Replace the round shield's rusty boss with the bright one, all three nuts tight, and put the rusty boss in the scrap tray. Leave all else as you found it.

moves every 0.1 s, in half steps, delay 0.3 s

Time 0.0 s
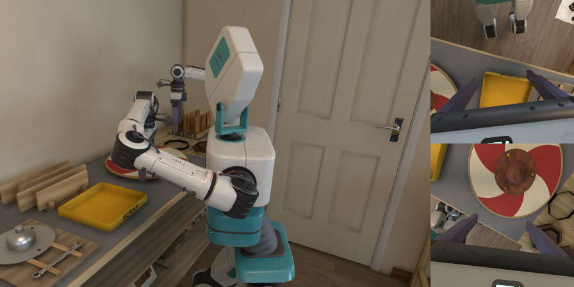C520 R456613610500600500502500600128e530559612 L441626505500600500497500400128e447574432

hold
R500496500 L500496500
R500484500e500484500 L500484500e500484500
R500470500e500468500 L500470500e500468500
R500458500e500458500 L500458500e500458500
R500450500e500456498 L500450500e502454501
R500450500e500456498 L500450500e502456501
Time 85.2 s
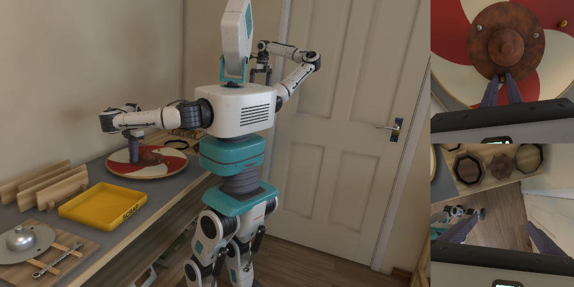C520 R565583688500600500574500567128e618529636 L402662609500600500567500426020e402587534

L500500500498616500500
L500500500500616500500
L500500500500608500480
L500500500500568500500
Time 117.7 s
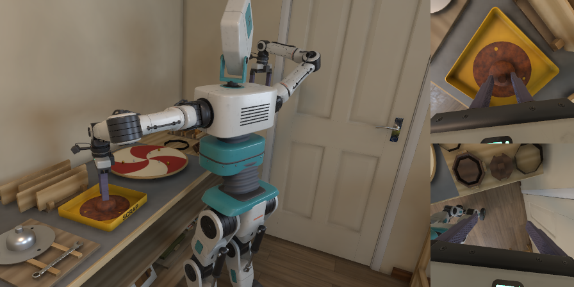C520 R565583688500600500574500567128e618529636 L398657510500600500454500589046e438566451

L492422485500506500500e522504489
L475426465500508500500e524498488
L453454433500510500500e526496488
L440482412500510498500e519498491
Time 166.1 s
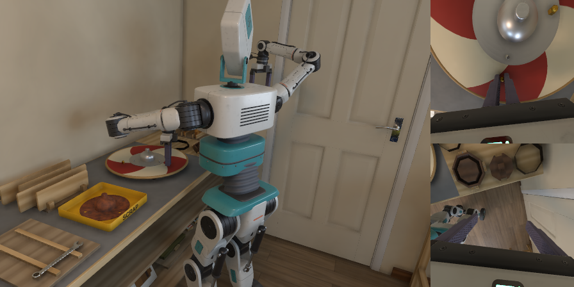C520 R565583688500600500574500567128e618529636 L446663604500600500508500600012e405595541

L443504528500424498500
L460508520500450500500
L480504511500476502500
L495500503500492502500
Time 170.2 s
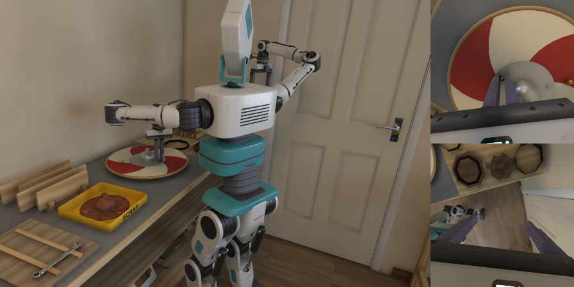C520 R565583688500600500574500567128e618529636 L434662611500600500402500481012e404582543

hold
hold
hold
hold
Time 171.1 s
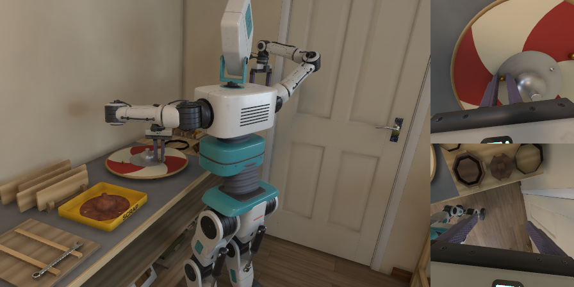C520 R565583688500600500574500567128e618529636 L434662611500600500401500488020e404582543

L500500500500384500500
L500500500500384500500
L500500500500384500500
L500500500500384500500
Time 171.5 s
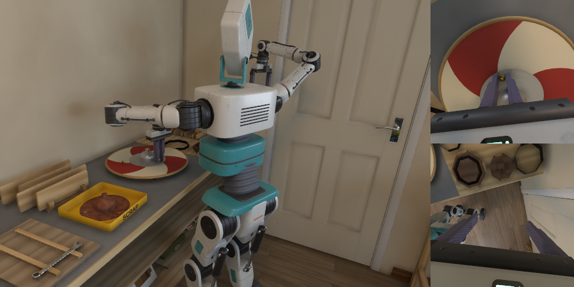C520 R565583688500600500574500567128e618529636 L434662611500600500454500411020e404584543

L500500500500384500500
L500500500500384500500
L500500500500384500500e500502498
L500500500500384500500
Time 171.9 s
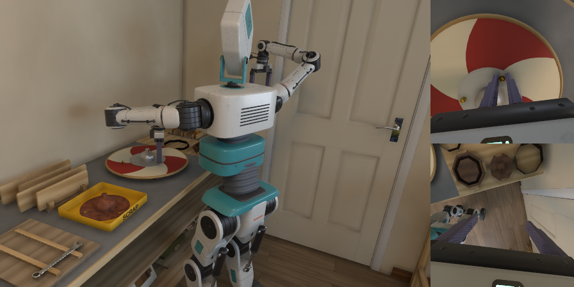C520 R565583688500600500574500567128e618529636 L434662611500600500528500404020e404586543

L500498500500384502500
L500500500500384500500
L502500500502386500500
L500500498500384500500
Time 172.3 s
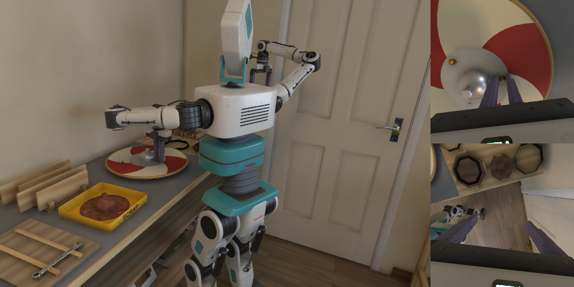C520 R565583688500600500574500567128e618529636 L434662611500600500592500460020e404587542

L500500500500384500500
L500500502500384500500
L500500500500384500500
L500500500500384500500
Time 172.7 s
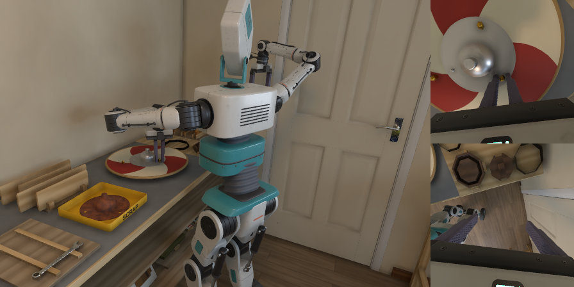C520 R565583688500600500574500567128e618529636 L434662611500600500584500554020e404590542

L500500500500384500500
L500500500500384500500e502506501
L500500500500392500480
L500500500500434500500
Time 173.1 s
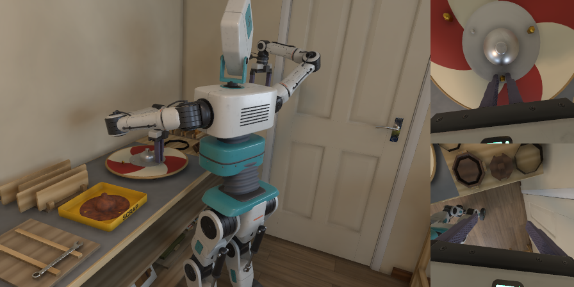C520 R565583688500600500574500567128e618529636 L434662611500600500523500597020e405593541

L500500500500476500500
L500500500
hold
hold
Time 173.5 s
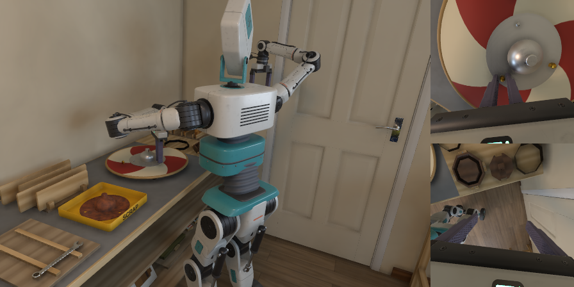C520 R565583688500600500574500567128e618529636 L434662611500600500454500589020e405595541

hold
hold
hold
hold
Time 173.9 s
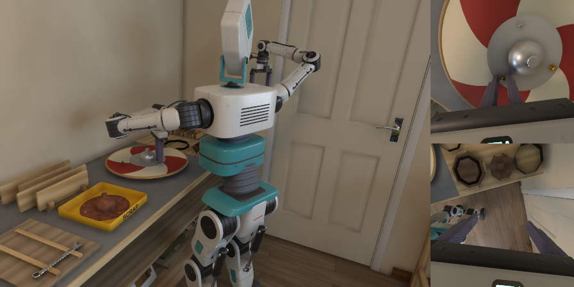C520 R565583688500600500574500567128e618529636 L434662611500600500452500588012e405595541

L500500500500550500500
L500500500498600500500
L500500500498618500500
L500500500500618500500
L500500500500618500500
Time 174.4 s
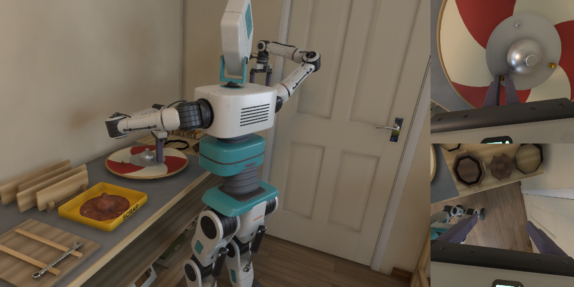C520 R565583688500600500574500567128e618529636 L434662611500600500465500594012e405594541

L500500500500618500500
L500500500500620500500
L500500500500620500500
L500500500500618500500
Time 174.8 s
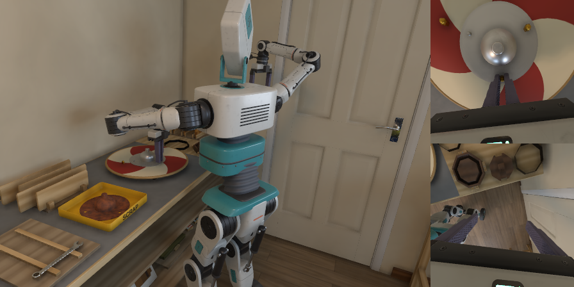C520 R565583688500600500574500567128e618529636 L434662611500600500551500586012e405592542

L500500500500618500500
L500500500500620500500e496480501
L500500500500620500500
L500500500500618502500
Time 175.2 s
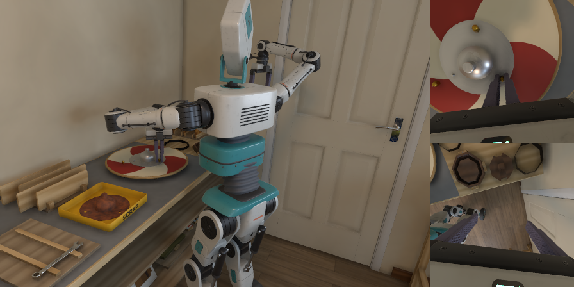C520 R565583688500600500574500567128e618529636 L434662611500600500599500515012e404589542

L500500500500618502500
L500500500500618500500
L500500500500618500500
L500500500500620500500
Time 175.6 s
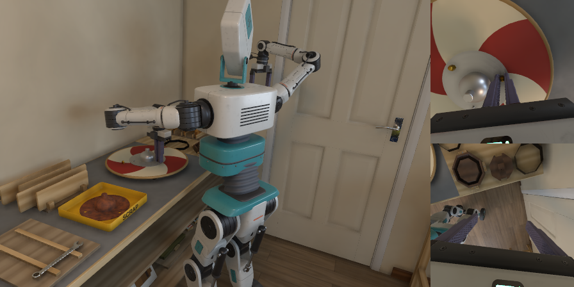C520 R565583688500600500574500567128e618529636 L434662611500600500565500424012e404586542

L500500500500620500500
L500500500500618500500
L500500500500618500500
L500500500500620502500
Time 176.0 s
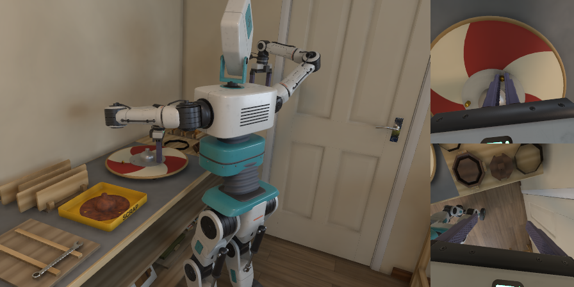C520 R565583688500600500574500567128e618529636 L434662611500600500493500400012e404584543

L500500500500620502500
L500500500500618500500e498484500
L500500500500610500510
L500500500500570500508
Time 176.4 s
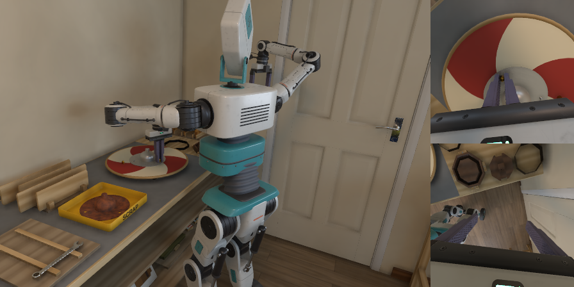C520 R565583688500600500574500567128e618529636 L434662611500600500418500443012e404583543

hold
L500500500500504500500
hold
hold
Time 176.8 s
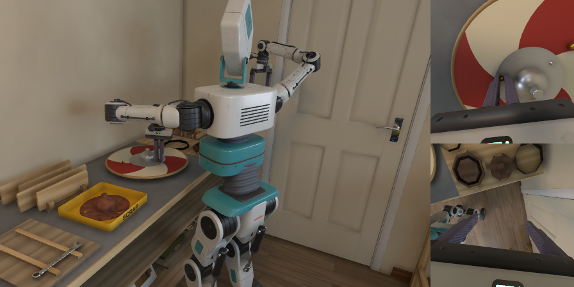C520 R565583688500600500574500567128e617529636 L434662611500600500401500515012e404581544

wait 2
L500500500500450500500
L500500500500402500500
L500500500500386500500
L500500500500384500500
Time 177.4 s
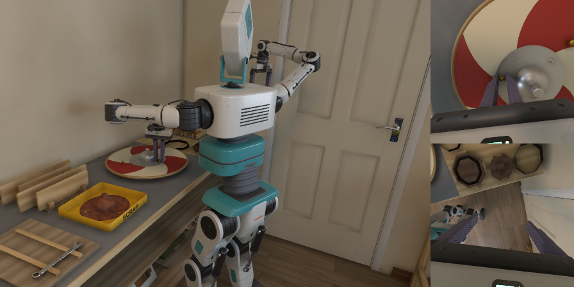C520 R565583688500600500574500567128e617529636 L434662611500600500401500511020e404581543

L500500500500384500500
L500500500500384500500
L500500500500384500500
L500500500500384500500
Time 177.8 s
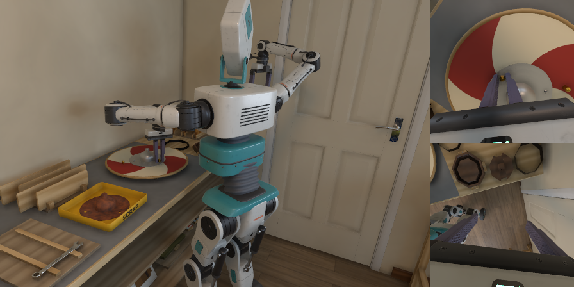C520 R565583688500600500574500567128e617529636 L434662611500600500420500441020e404583543

L500500500500384500500
L500500500500384500500e500502498
L500500500502384500500
L500500500502384500500
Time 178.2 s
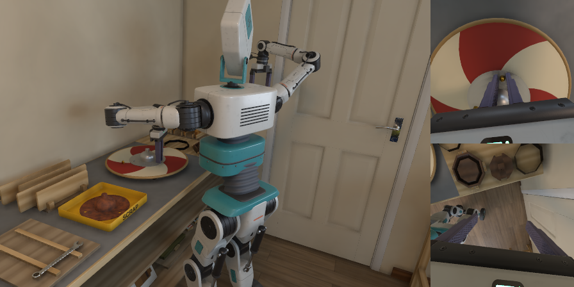C520 R565583688500600500574500567128e617529636 L434662611500600500505500400020e404585543

L500500500500384500500
L500500500500384500500
L500500500500384500500
L500500500500384500500
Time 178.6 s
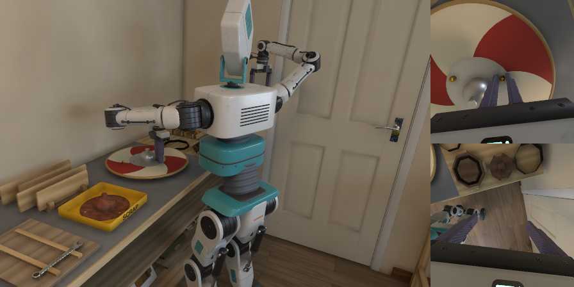C520 R565583688500600500574500567128e617529636 L434662611500600500573500431020e404586542

L500502500500384500500
L500500500500386500500
L500500500500386500500e502506500
L500500500500384500500
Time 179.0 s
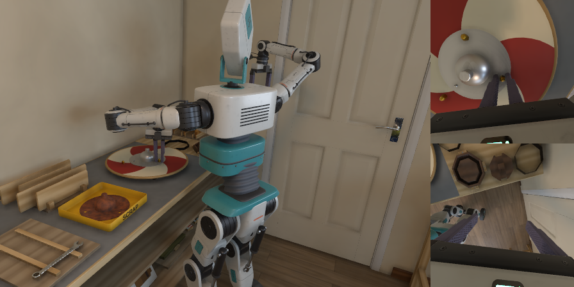C520 R565583688500600500574500567128e617529636 L434662611500600500599500512020e404589542

L500500500500384500500
L500500500500384500500
L502500500500384500500
L502500500500392500480
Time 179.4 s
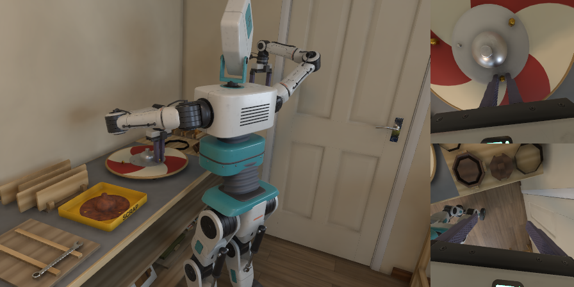C520 R565583688500600500574500567128e618529636 L434662611500600500546500589020e405592542

L500500500500432500500
L500500500500476500500
hold
hold
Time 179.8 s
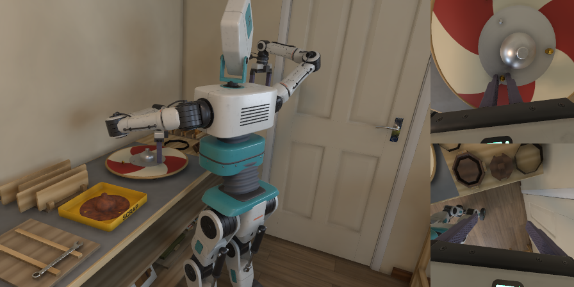C520 R565583688500600500574500567128e618529636 L434662611500600500474500597020e406595541

hold
hold
hold
L500500500500548500500
L500500500500596500500
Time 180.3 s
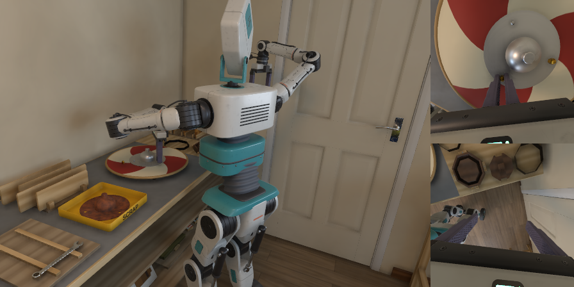C520 R565583688500600500574500567128e618529636 L434662611500600500464500593012e406595541

L500502500500614500500
L500502500500616500500e495478503
L500502500500616500500
L500502500500616500500
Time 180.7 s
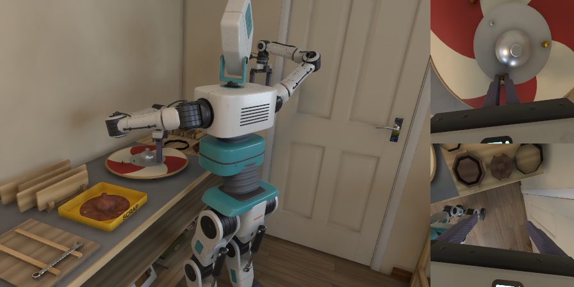C520 R565583688500600500574500567128e618529636 L434662611500600500520500598012e405593542

L500502500500616500500
L500502500500616500500
L500502500500616500500
L500502500500616500500
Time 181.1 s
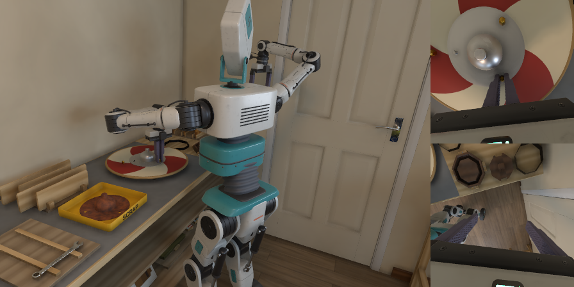C520 R565583688500600500574500567128e618529636 L434662611500600500582500557012e404590542

L500502500500616500500
L500502500500616500500
L500502500500616500500
L500502500500616500500
